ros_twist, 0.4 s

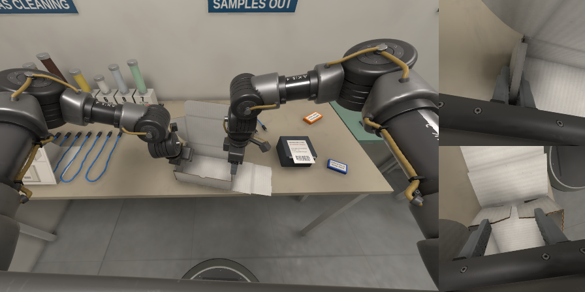R 486 -41 80, 2 2 -100, -99 15 -1, 69. L 545 161 31, 47 -7 -88, -16 -99 -1, 10. Base. Head 2 49. Camera 120 2 592, 66 2 -76, 4 -100 0

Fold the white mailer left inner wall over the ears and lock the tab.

right_twist: {linear: {x: -0.001, y: 0.001, z: 0.000}, angular: {x: 0.00, y: 0.00, z: 0.00}}
right_gripper: {position: 0.070}
left_twist: {linear: {x: 0.000, y: 0.000, z: -0.007}, angular: {x: 0.00, y: 0.00, z: 0.00}}
left_gripper: {position: 0.000}
cmd_vel: {linear: {x: 0.000, y: 0.000}, angular: {z: 0.000}}
head: {pan: 0.00, tilt: 0.00}
